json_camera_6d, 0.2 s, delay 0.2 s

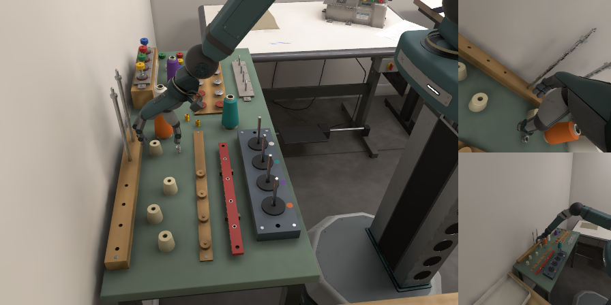R -176 -34 921, -1 77 63, -100 -1 0, 69, tips 15 5 125, 21 89 125, 4 89 125. Base. Camera 1513, 0 -74 -67
{"arm": {"position": [-0.176, -0.034, 0.921], "rotation": [-0.006, 0.633, -0.774, -1.000, -0.011, -0.002], "gripper": 0.069, "thumb": [0.015, 0.005, 0.125], "index": [0.021, 0.089, 0.125], "middle": [0.004, 0.089, 0.125]}, "base": [0.000, 0.000, 0.000]}

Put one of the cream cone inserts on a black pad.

{"arm": {"position": [-0.193, -0.046, 0.950], "rotation": [-0.223, 0.502, -0.835, -0.974, -0.158, 0.165], "gripper": 0.068, "thumb": [0.015, 0.004, 0.125], "index": [0.021, 0.089, 0.125], "middle": [0.004, 0.089, 0.125]}, "base": [0.000, 0.000, 0.000]}
